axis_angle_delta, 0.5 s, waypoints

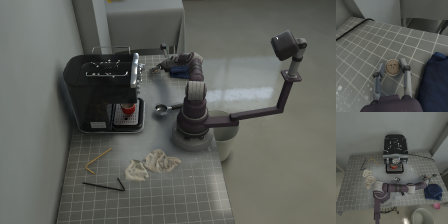R 451 132 23, 59 49 -64, 64 -77 0, 39. Camera -843 165 1001, 70 -5 -71, -8 -100 0

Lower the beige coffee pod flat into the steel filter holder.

position: 0.0 0.0 0.1; rotation: -0.26 -0.43 -0.86 0.1; gripper: 2.8
